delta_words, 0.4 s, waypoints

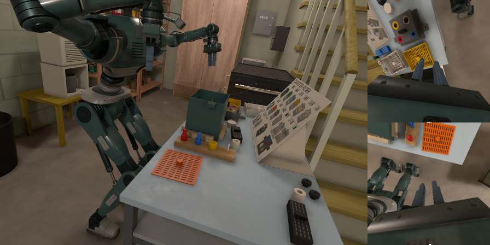R -95 117 695, 0 100 0, 14 0 -99, 18. L 202 172 1396, 12 96 -25, -60 27 75, 23. Base. Camera 433, 5 39 92, 99 -13 0

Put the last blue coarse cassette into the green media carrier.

R right 0 tipaway 0 L right 0 tipaway 0 B499562357
